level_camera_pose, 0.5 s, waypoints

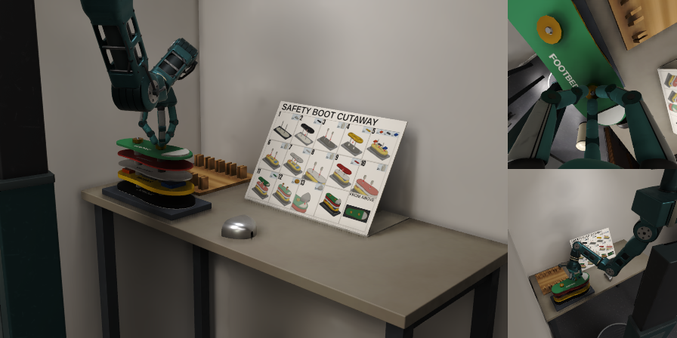R -251 415 1775, 1 100 0, 96 0 -26, 15, tips 0 -16 153, 13 7 152, -14 8 153. Base. Camera 662, 0 27 96, 100 0 0
R437604694501600500596500474015t500500500i500500500m500500500 B500500500

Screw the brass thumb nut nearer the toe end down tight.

R437606694501600499547499412016i502502501m500499500
